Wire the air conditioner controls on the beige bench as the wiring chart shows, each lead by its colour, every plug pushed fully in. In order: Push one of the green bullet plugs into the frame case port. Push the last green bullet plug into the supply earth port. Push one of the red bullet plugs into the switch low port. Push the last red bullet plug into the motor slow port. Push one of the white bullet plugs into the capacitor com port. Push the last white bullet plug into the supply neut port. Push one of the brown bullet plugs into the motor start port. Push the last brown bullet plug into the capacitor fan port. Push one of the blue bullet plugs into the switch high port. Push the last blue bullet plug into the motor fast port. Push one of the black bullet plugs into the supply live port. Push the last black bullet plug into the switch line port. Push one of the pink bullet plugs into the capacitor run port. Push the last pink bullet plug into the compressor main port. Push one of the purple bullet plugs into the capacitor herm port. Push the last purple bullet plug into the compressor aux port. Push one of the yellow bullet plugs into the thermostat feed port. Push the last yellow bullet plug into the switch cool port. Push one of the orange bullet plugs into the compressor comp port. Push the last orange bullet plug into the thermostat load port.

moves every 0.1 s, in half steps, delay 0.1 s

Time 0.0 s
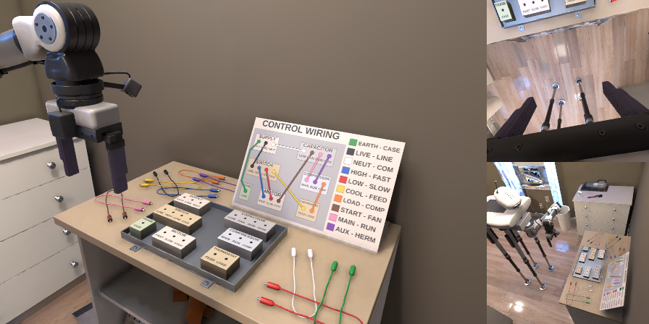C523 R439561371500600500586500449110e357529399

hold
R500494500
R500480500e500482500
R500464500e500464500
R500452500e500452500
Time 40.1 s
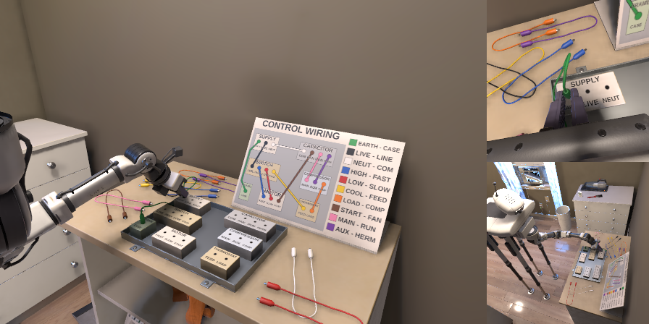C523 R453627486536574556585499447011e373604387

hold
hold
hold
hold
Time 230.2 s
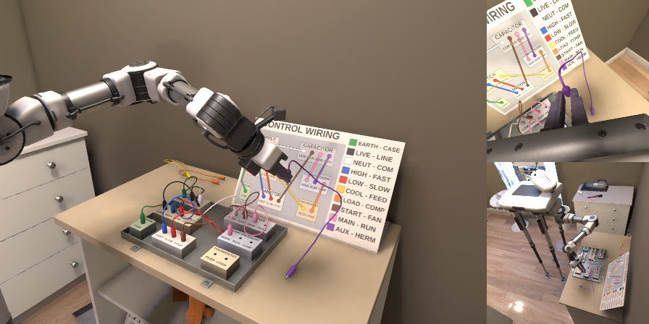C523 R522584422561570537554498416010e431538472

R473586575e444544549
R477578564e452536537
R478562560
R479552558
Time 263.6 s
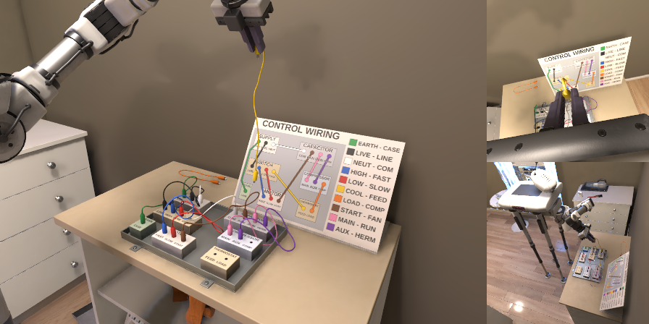C523 R511514439535577554584499447011e425499457

R563526392e576508422
R557544403e569518430
R552556414e561524438
R547562421e554530444
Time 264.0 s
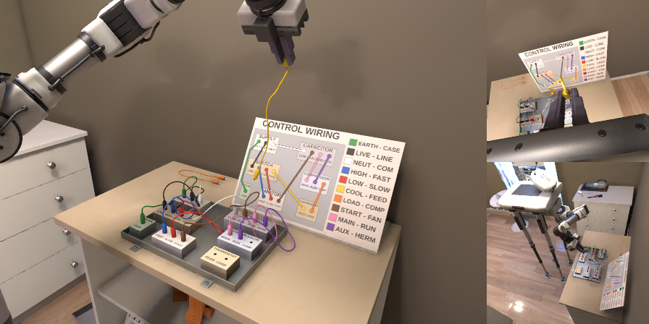C523 R524521417535577554585499447011e440502442

R543568426e550534449
R535578434e543538459
R525592443e537542472
R507606460e527546494
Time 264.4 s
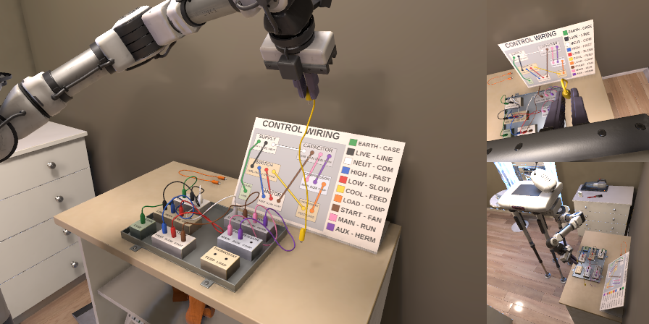C523 R532536402535577554584499447011e449510433

R489612477e518546516
R475614492e507542530
R466610499497500501500e499532534
R453606508e493528540
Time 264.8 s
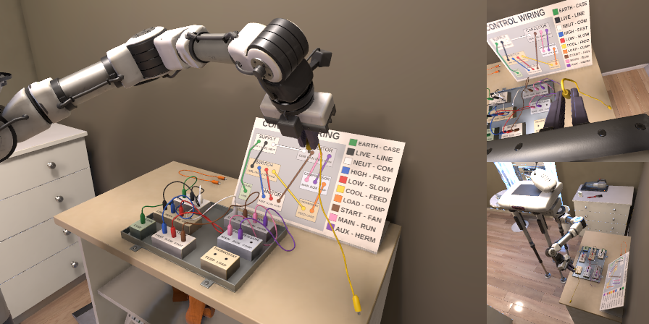C523 R529560398535577553584499446011e452518438

R442602515e489528545
R429596525
R417586534
R409582539e471528562
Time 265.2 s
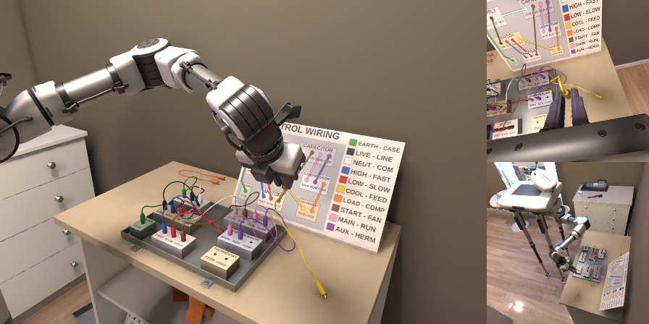C523 R519578401535577553584498446011e449523445

R407582539e468522557
R418584532e477530543
R430584525e485536533
R440574522e487530525
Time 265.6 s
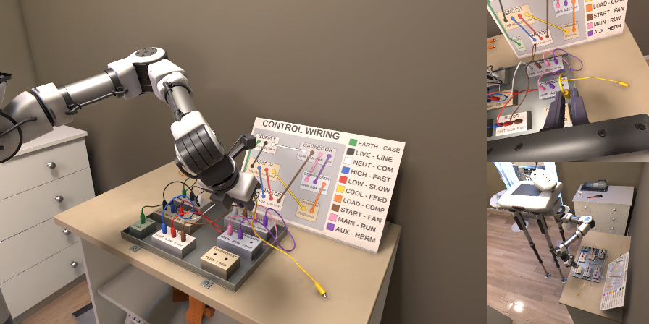C523 R498598409535577553584498446011e443531459

R442558521
R447544520
R451540520
R465544511e494520511
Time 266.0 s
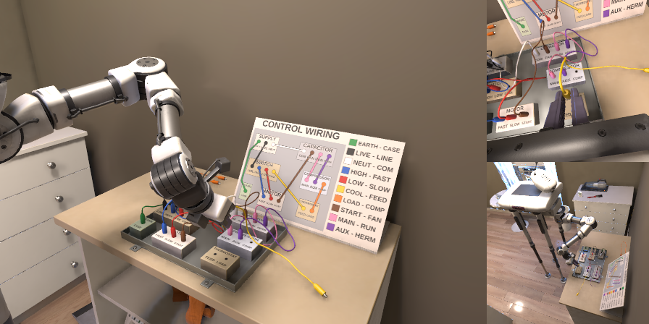C523 R488609413535577553584498446011e440534463

R480546502e508522496
R495540496e511522491
R499530496
R501516496
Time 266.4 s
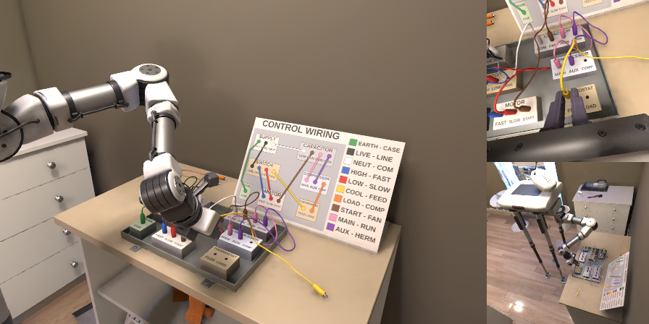C523 R483618414535577553585499447011e441540464

R501504498
hold
hold
hold
